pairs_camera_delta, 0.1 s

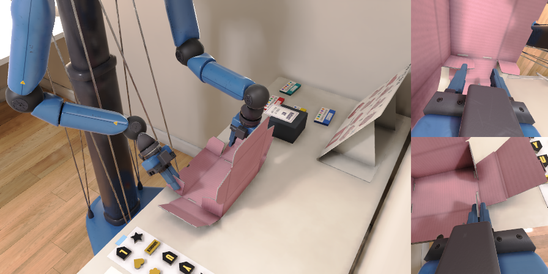R -89 151 1214, 58 80 13, -57 52 -63, 7. L 118 34 1293, -15 69 71, -81 -50 31, 55. Base. Camera 937, 0 -77 -64

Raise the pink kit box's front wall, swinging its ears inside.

R: position x=+8 y=+2 z=-5 rotation rx=+5.7 ry=-5.2 rz=+6.3 grip=-6 | L: position x=+1 y=+4 z=+3 rotation rx=+0.3 ry=-0.4 rz=+0.2 grip=+1 | base forward=+0 left=+0 turn_left=+0.0
